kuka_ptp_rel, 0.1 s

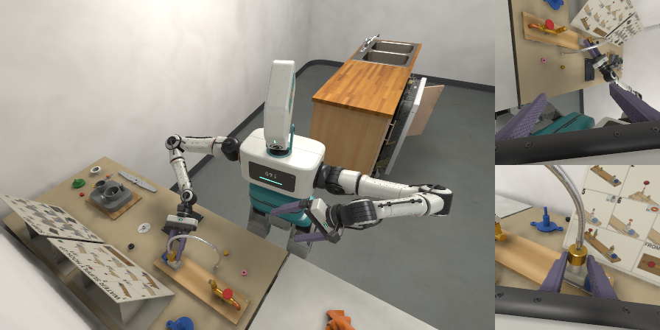R joints 65 82 -94 129 -7 -33 89, 521 -273 74, 87 25 -42, 28 -96 -1, 39. L joints -21 104 48 124 150 -63 48, 332 143 315, 8 -78 -63, 8 -62 78, 128. Torso joints 347. Base. Camera 825 302 1033, -65 -39 -65, -48 88 -5

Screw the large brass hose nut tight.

R: PTP_REL {A1 0.77, A2 -3.21, A3 0.50, A4 -3.19, A5 2.23, A6 0.04, A7 -1.49}
R: GRIP(38.6)
L: PTP_REL {A1 0.09, A2 -0.07, A3 0.02, A4 0.09, A5 -0.03, A6 -0.02, A7 0.10}
